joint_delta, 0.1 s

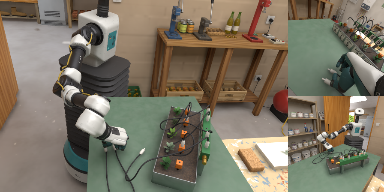R joints 43 59 65 88 -104 -54, 450 -535 24, -16 14 -98, 67 74 0, 11, tips 17 29 106, 18 66 108, 6 43 74, -10 41 66, -21 39 59. Torso joints 250. Base. Camera 787 -1110 701, -32 78 -54, 90 43 9

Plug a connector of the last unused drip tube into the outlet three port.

R497488489487510492499t500500500i500500500m499500500r500500499l500500500 B500500500
